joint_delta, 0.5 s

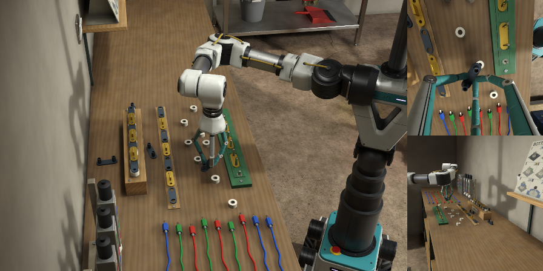R joints 70 98 -54 107 -84 99 109, 375 -495 96, 1 0 -100, 14 99 0, 9, tips 0 -23 199, 5 3 199, -4 3 199. Torso joints 275. Base. Camera 1550 -45 1185, -73 -30 -61, -38 93 0

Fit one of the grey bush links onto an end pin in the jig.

R499501498496500497495504t500513496i483490492m517489492 B476505498
